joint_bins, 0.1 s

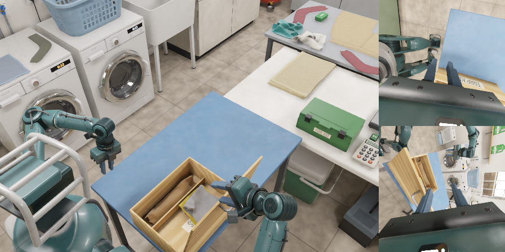R joints 95 68 -52 87 143 -101 44, 393 -287 1279, -1 83 -56, 0 56 83, 46. L joints 98 60 -87 127 110 -100 -22, 312 218 1024, -20 -1 -98, 98 -1 -20, 25. Torso joints 397. Base. Camera -26 -599 2084, 49 49 -72, 68 -73 -4

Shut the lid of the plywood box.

118 130 129 120 136 130 115 106 128 128 128 128 128 128 128 58 128 128 128 128
